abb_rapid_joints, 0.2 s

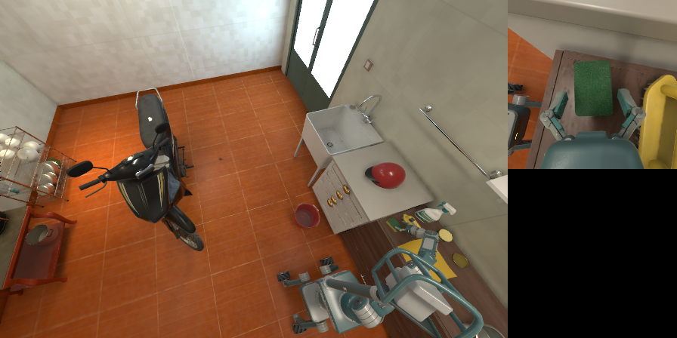R joints -20 65 49 43 68 77, 633 360 57, -17 62 -77, 97 26 0, 70. Base. Camera -531 403 1493, 13 45 -88, 96 -27 0
MoveAbsJ [-20.0,65.3,49.2,43.3,68.5,77.3], vmax, fine, tool0;
g_MoveTo 69.8;
Set_base [0.0,0.0,0.0];

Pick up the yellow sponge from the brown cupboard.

MoveAbsJ [-20.4,67.0,49.0,43.8,67.1,76.4], vmax, fine, tool0;
Set_base [0.1,0.1,0.0];
